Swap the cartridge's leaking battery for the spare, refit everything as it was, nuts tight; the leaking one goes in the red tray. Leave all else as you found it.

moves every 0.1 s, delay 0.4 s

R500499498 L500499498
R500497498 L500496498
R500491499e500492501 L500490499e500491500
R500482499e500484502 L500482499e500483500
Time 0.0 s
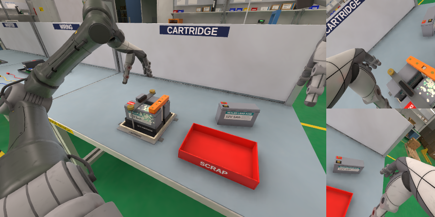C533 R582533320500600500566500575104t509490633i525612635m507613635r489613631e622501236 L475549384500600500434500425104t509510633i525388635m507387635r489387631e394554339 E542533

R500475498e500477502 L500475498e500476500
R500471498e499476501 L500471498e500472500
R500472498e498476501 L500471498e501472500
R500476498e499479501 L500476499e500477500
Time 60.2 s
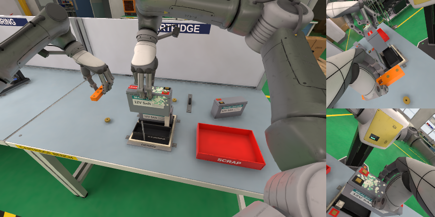C539 R489561348500600500481500402044t514520634i526580636m506581636r489547560e572514345 L437573369500600500402500519020t515468634i525431635m507432636r489432631e397543294 E476539

R502491497t505547482i497476493 Lt502475492
R505490497500501500500t505547482 Lt502475492
R513490495500503500500t505547482 Lt502475491
R521492493501504500500t506547482 Lt502474491
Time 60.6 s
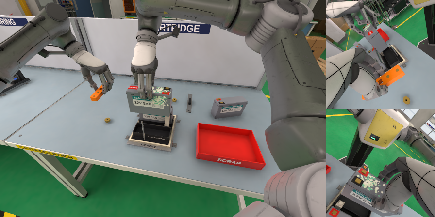C539 R489561348500600500481500402044t514520634i526580636m508581636r489547560e572514345 L437573369500600500402500519020t515468634i525431635m507432636r489432631e397543294 E476539

R532493491501505500500t506547482e531498489 Lt502475491
R540493490500506500500t506547482e538499485 Lt502475491
R545493490499508500500t506547482e543500481 Lt502475491
R547493490500508499500t506547482e543501478 Lt502475491
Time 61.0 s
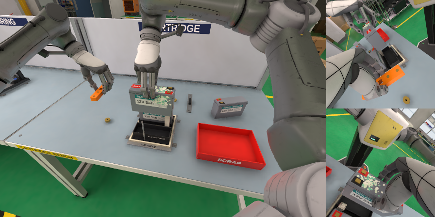C539 R493560347500600500478500402044t514520634i526580636m508581636r489547560e575513344 L437573369500600500402500519020t515468634i525431635m507432636r489432631e397543294 E476539

R548494489500508499500t506547482e543501475 Lt502475491
R548495489500508499500t506547482e542502472 Lt502475491
R547497489500508500500t506547482e540503470 Lt502475491
R547501489500508500500t506547482e538506469 Lt502475491
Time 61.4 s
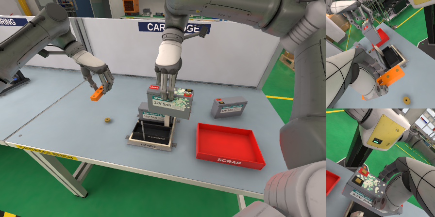C539 R507560345499600500471500404044t514520634i526580636m508581636r489547560e591513338 L437573369500600500402500519020t515468634i525431635m507432636r489432631e396543294 E476539

R546507489499507499500t506547482e535507469 Lt502475491
R544512490499507499500t506547482e532507468 Lt502475491
R541517490500507499500t506547482e529508468 Lt502475491
R540520491500507499500t505547482e525508469 Lt502475491
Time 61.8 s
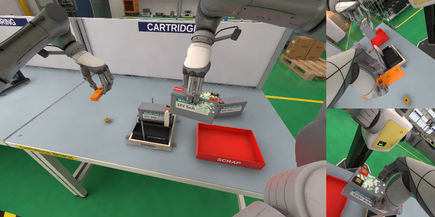C539 R527560341499600501460500408044t514520634i526580636m508581636r489547560e610514326 L437573369500600500402500519020t515468634i525431635m507432636r489432631e396543294 E476539

R538521491500506499500t505547482e521507471 Lt502475491
R535520491500506500500t505547482e518506473 Lt502475491
R529516492500505500500t505547482 Lt502475491
R522511494500504499500t505547482 Lt502475491
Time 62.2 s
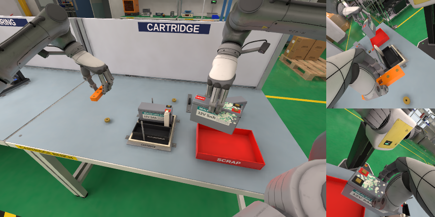C539 R545568338500600500450500413044t514520634i526580636m508581636r489547560e624517311 L437573369500600500402500519020t515468634i525431635m507432636r489432631e396543295 E476539

R513505496t505547482 Lt502475491
R506501497t505547482 Lt502475491
R502498498t505547482 Lt502475491
R500496498t505547482 Lt502475491
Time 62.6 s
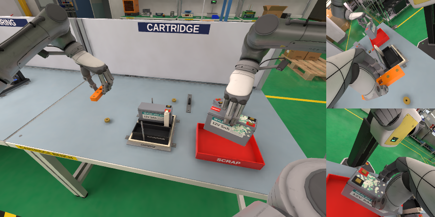C539 R561579335499600499443499418044t514520634i526580636m508581636r489547560e632520299 L437573369500600500402500519020t515468634i525431635m507432636r489432631e396543295 E476539

Rt505547482 Lt502475491
Rt505547482 Lt502475491
Rt505547482 Lt502475491
Rt505547482 Lt502475491
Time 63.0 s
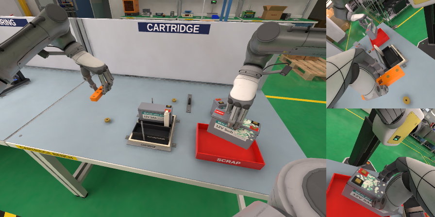C539 R564582334500600500442500419044t514520634i526580636m508581636r489547560e634520296 L436573369500600500402500519020t515468634i525431635m507432636r489432631e396543295 E476539

R499494498t505547482 Lt502475491
R499500498t505547482 Lt502475491
R499507498t505547482 Lt502475491
R500515498t505547482 Lt502475491
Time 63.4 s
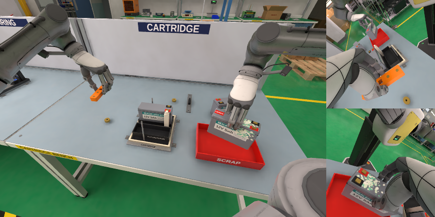C539 R564583334500600500442500419044t514520634i526580636m508581636r489547560e634520296 L437573369500600500402500519020t515468634i525431635m507432636r489432631e396543295 E476539

R500519498t505547482 Lt502475491
R499518498t505547482 Lt502475491
R499513498t505547482 Lt502475491
R499507498501501500500t505547482 Lt502475491
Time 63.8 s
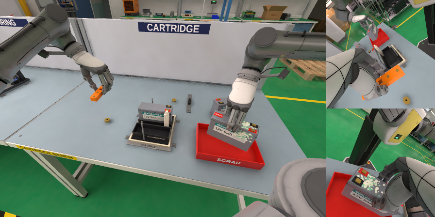C539 R564586334500600499442500419044t514520634i526580636m508581636r489547560e634520296 L437573369500600500402500519020t515468634i525431635m507432636r489432631e396543295 E476539

R500509498t504537489i498482496m498482494 Lt502475491
R499505498t501513498i499494499m499494498 Lt502475491
R499499498500499500500t500499500i500501500m501500500 Lt502475491
Rm501501500 Lt502475491i499515495
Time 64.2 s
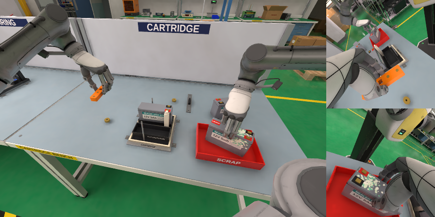C539 R564596334500600499442500419044t514520634i526580636m508581636r489547560e633521298 L437573369500600500402500519020t515468634i525431635m507432636r489432631e396543295 E476539

R500499499i500501500m500501500 Lt502475491
Rt500501500i500501500m500501500 Lt502475491
Rt500499499i500503500m500503500 Lt502475491
Rt499495499i500507500m500507500r500499503 Lt502475491i497514495
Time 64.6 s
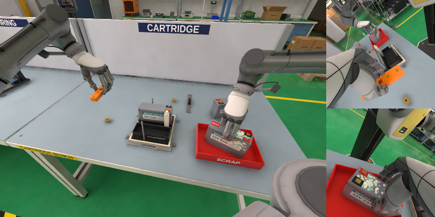C539 R564598335500600500441500419047t513518634i526581636m507581636r489547560e633522299 L437573369500600500402500519020t515468634i525431635m507432636r489432631e396543295 E476539

Rt499496500i500505500m499505500r500497506 Lt502475491
Rt500499501i500502500m499501500r500497507 Lt502475491
Rt500502501i500498500m499498500r500498507 Lt502475491
Rt501503500m500497500 Lt502475491
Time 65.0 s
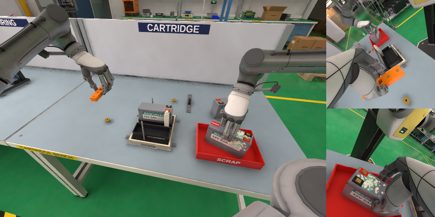C539 R564598335500600500442500419052t513516634i526584636m508584636r489547560e633522299 L437573369500600500402500519020t515468634i526432635m507432636r489432631e396543295 E476539

Rr500500503 Lt502475491
R500497499 Lt502475491
R500488499t500501500 Lt502475491
R500479499500501500500 Lt502475491
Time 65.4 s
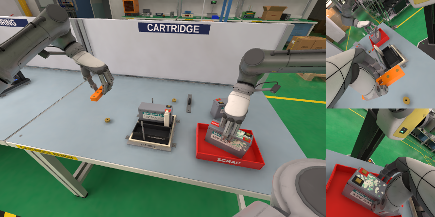C539 R564598335500600500442500419057t513514634i526587636m507587636r489544568e633522299 L437573369500600500402500519020t515468634i525431635m507432636r489432631e396543295 E476539

R500474502500506500500 Lt502475491
R502476506500510500500 Lt502475491
R504484510500515500500 Lt502475491
R505492513500518500500 Lt502475491
